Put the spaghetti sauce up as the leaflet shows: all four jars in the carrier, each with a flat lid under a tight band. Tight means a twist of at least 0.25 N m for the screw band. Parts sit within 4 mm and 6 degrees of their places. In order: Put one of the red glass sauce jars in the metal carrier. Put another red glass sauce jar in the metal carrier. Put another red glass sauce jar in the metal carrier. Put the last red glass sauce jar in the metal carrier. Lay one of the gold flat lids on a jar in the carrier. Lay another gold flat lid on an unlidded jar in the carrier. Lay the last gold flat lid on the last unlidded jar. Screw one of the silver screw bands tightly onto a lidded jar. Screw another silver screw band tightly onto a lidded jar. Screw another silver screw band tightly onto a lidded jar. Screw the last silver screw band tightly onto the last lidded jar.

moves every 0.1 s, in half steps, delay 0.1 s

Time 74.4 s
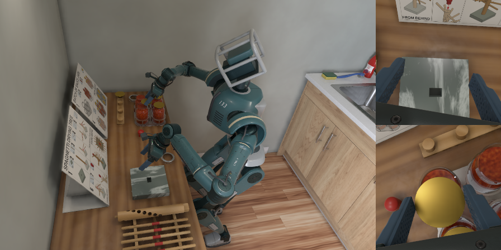C539 R461733588445584497495501600063e521709653 L472727462444583497495500600085e551702411

R478516499501498502500
R489518502
R497518499500500500500
R500518500
R500514500
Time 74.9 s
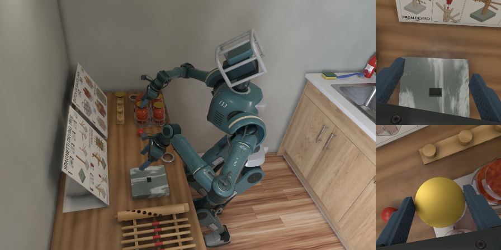C539 R456737587445584497495500600063e521711653 L472727462444583497495500600085e551702411

R500508500
hold
hold
R500502500500500500515
hold
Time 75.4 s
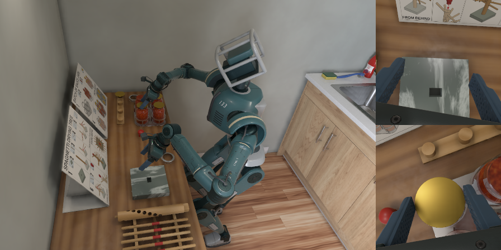C539 R456739587445583497495500600065e521712653 L472727462444583497495500600085e551702411

hold
hold
R497484506
R488456519500502500500
R468456544500506500500
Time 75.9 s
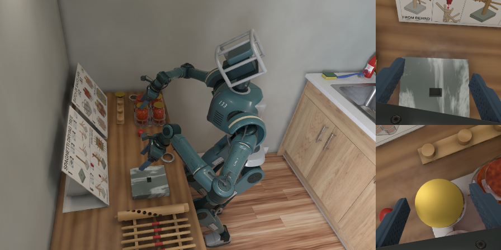C539 R455735589445583497495500600078e521710653 L472727462444583497495500600085e551702411

R443486577500510500500
R429518597500510500500
R429536601500508500500
R429546601500508500500
R428548599501508502500
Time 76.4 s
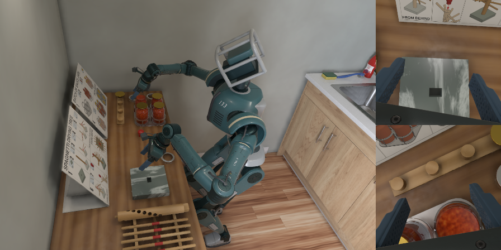C539 R437739613446584502504500600078e525708657 L472727462444583497495500600085e551702411

R429548597501508502500
R428548599501508502500
R428548599501508502500
R429548594501506502500
R439540582501506502500
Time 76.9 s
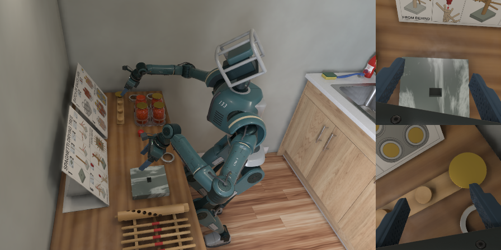C539 R417752640445584506511500599078e520712652 L472727462444583497495500600085e551702411

R454530561501506502500
R471518538
R488508516
hold
R499500498
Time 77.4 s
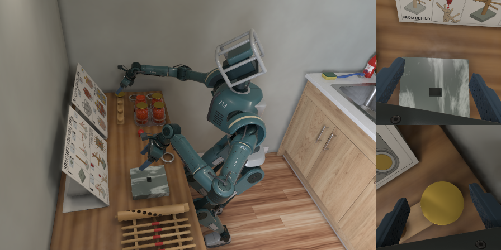C539 R411756649445583507513500599078e516713648 L472727462444583497495500600085e551702411

R499500498
R499508498
R497522499
R497530499498500501500
R498528501
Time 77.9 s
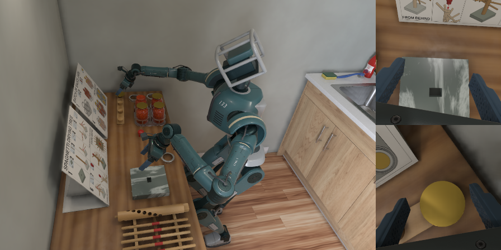C539 R410760649445583507514501599078e515715647 L472727462444583497495500600085e551702411

R500518500
R500508500
hold
hold
R500500500500500500482
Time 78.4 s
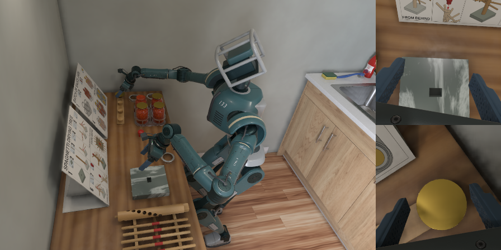C539 R410762649444583507513501599078e516715647 L472727462444583497495500600085e551702411

hold
hold
hold
hold
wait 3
R502474499
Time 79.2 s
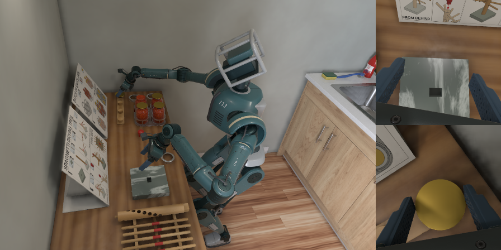C539 R410762649444583507513501599064e516715647 L472727462444583497495500600085e551702411

R502446496
R511422491500498500500
R523414480
R541418467500496500500
R555432455
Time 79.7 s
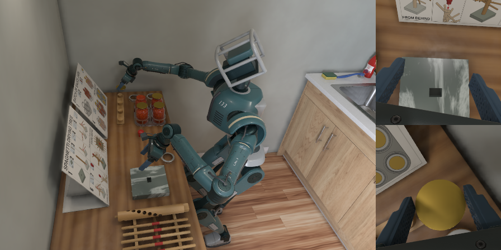C539 R414745646444583506512501599064e518711650 L472727462444583497495500600085e551702411

R567454445499496498500
R573470439499496498500
R579482436
R580490435499496498500
R582492434
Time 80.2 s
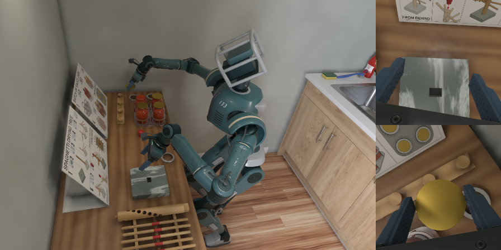C539 R436734629444583505508500600064e531704661 L472727462444583497495500600085e551702411

R580492435499496498500
R576494435
R570494441497498499500
R555494455498498501500
R538496469
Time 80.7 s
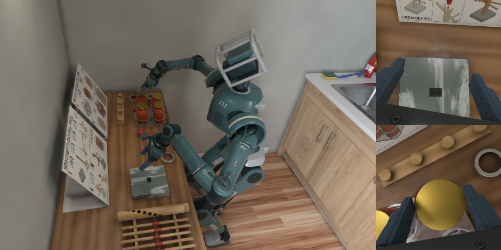C539 R454732614444583503506501600064e537701664 L472727462444583497495500600085e551702411

R518500483
hold
hold
hold
R482504501501498497500e488504495
R464508502e474510487
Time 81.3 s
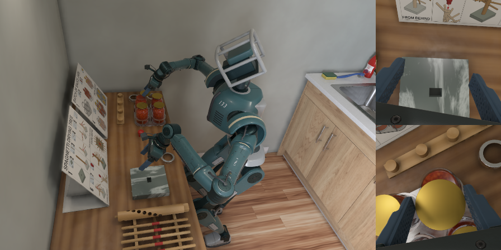C539 R457732611444583503506501600064e536701664 L472727462444583497495500600085e551702411

R466514501
R477516500
R488518500
R497518499
R500516500
